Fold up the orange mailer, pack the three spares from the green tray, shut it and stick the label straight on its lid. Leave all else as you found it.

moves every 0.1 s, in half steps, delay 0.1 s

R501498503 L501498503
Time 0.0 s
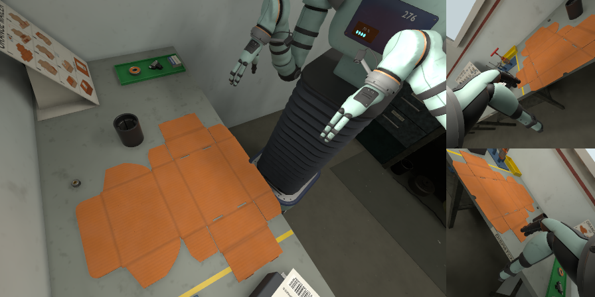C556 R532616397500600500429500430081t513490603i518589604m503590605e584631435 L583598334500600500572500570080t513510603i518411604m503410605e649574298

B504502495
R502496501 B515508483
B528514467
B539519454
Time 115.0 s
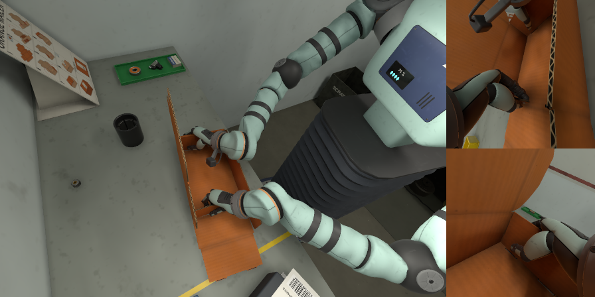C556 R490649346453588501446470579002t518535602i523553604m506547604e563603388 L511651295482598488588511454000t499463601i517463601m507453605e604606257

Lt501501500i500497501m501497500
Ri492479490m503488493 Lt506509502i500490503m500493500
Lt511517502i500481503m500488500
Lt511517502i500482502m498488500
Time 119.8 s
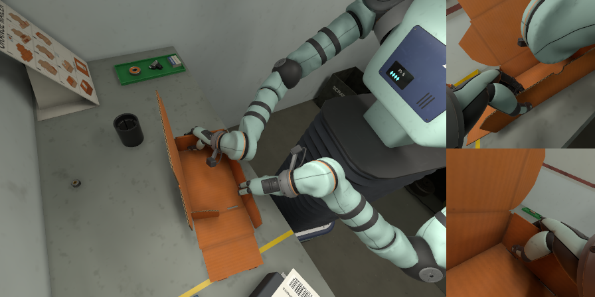C556 R490648345452588501446470578002t515535602i519552604m503546604e563603389 L534639308481594530595510530016t513476604i517445605m504448605e625622262

Lt500496500m500505500
Lt500496500i500504500m500501500
Lt500496500i500504500m500500499
Lt500496500i500504500
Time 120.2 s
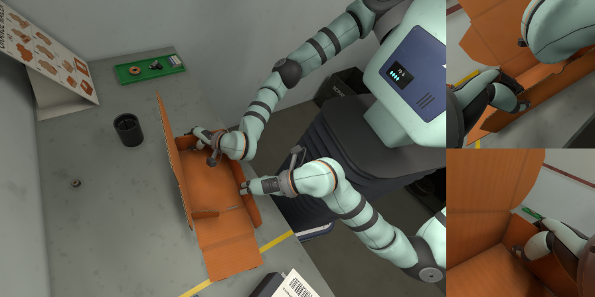C556 R490648345452588501446470578002t515535602i519552604m503546604e563603389 L534639308481594530595510530008t513471604i517450605m504450606e625622262

Lt500496500i500499500
Lt500496500
Lt500495500
Lt500497499i500503499
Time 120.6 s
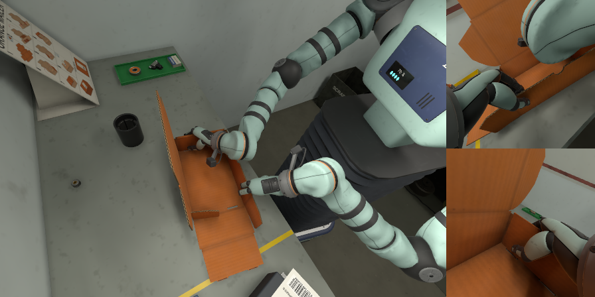C556 R490648345452588501446470578002t515535602i519552604m503546604e563603389 L534639308481594530595510530004t513466605i517449605m503450605e625622262

Lt501486493i500511496m500505498
Lt504473484i499520491m500510495
Lt506465474i499527485m501514492
Lt506467476m501513493
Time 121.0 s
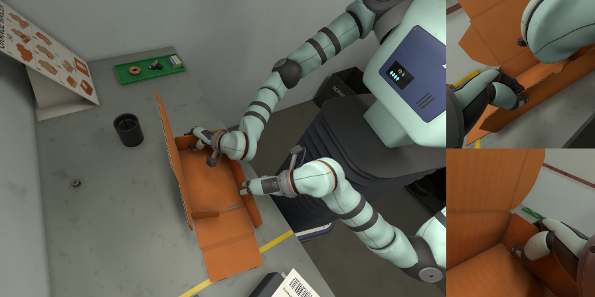C556 R490648345452588501446470578002t515535602i519552604m503546604e563603389 L534639308481594529595510530000t513462603i519452605m503451604e625622262

hold
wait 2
L499496502
L496496500501498498500
L494496499
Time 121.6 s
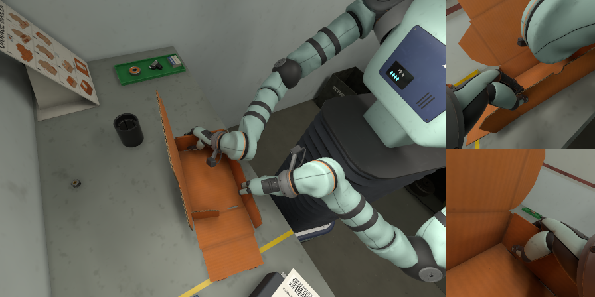C556 R490648345452588501446470578002t515535602i519552604m503546604e563603389 L534639308481594529595510530000t513461603i517453604m504452604e625622262

L491498500
L491498500
L490498502
hold
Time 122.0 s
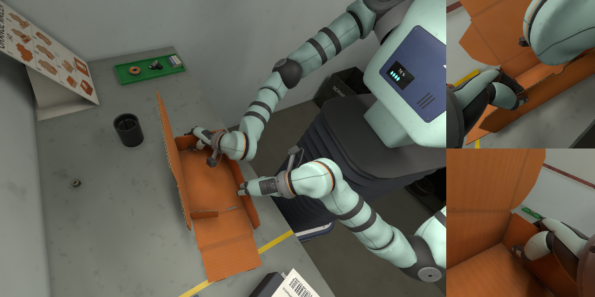C556 R490648345452588501446469578002t515535602i519553604m503546604e563603389 L533639307481594530595509531000t513462603i517453604m504452604e623621263

L496498503
Ri498478489
hold
hold
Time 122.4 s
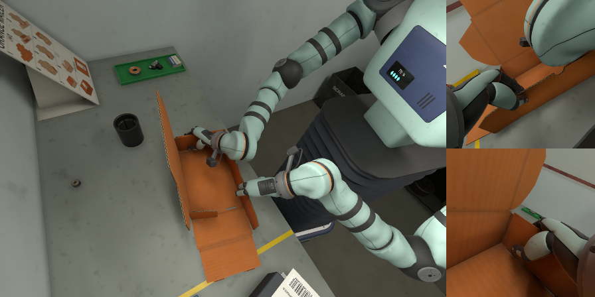C556 R490648345452588501446469578002t515535602i517553604m503546604e563603389 L532639307481594530595509531000t513462603i517453604m504452604e623621263

L496498503
L495498502
L495498502
L495498502
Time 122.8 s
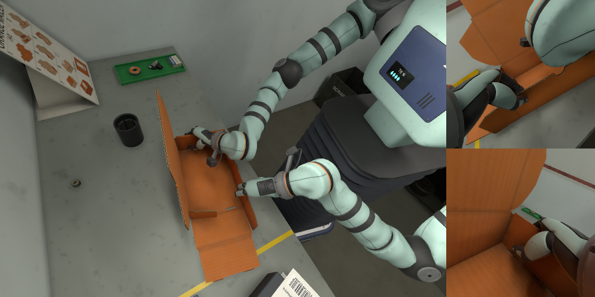C556 R490648345452587501446469578002t515535602i516553604m503547604e563603389 L531639307481594530595509531000t513462603i517453604m504452604e623621262

L496498500
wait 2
L498498504
hold
R503510504
R503514504
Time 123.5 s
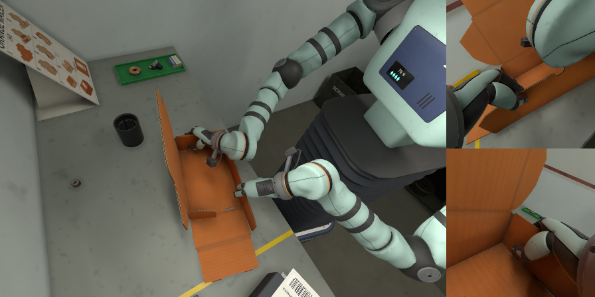C556 R490648345451587501446469578002t515535602i516553604m503547604e563603389 L531639306481594530595509531000t513461603i517453604m504452604e622621262

R503518504
R503522504t504530479i500480490m501489494
R503526504 L498498504
R502528501
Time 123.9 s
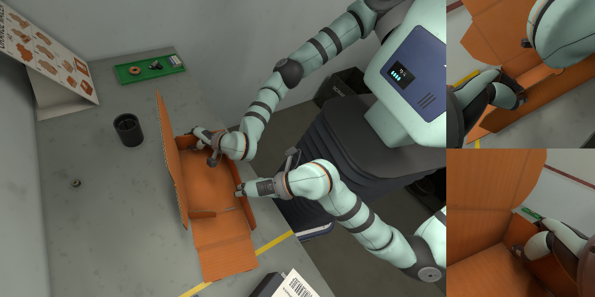C556 R490649345451587501446469578002t516536602i519553604m503546603e563603388 L531639306481594530595509531000t513461602i517453604m504452604e622620262

R498526499i492480491m502491495
hold
hold
hold
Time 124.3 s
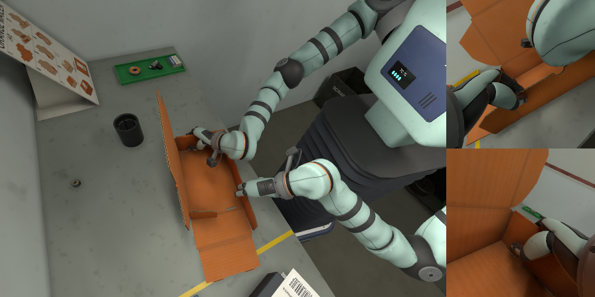C556 R491649346454589501445470578000t520537600i514551603m504546603e563603388 L531639306481594530595509531000t513461602i517453604m504452604e622621262

hold
R499528502t499516492i502490496m500495497
R499530502t500499500i500499500m500499500
R497532501i499501500m500501500
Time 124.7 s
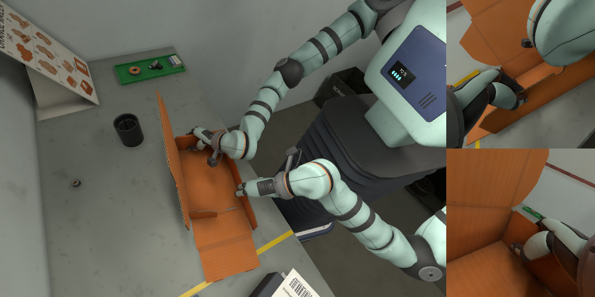C556 R491649346454589501444470577000t520536601i514551603m504547603e563603388 L531639306481594530595509531000t513461602i517453605m504452604e622621262

R497532501t500499500i499501500m500502500 Lt507468477i499526484
Rt499499500i499502500m500502500
Rt499498500m500503500
Ri500499500
Rt499499500i500498500
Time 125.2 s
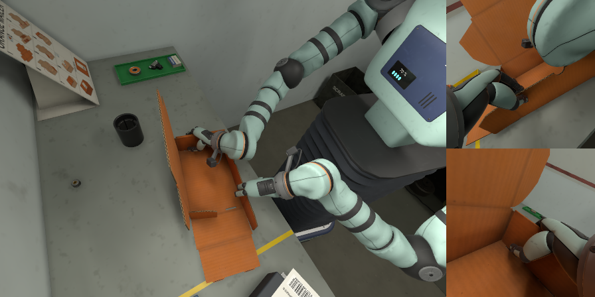C556 R490649346454589501444470578006t520533601i513554603m503549603e563603388 L531639306481594530595509531000t513461602i518453604m504452604e622621262

Ri501496500
Rt499500500i501496500
hold
Rt498500500i500496499
hold
Ri500495498
hold
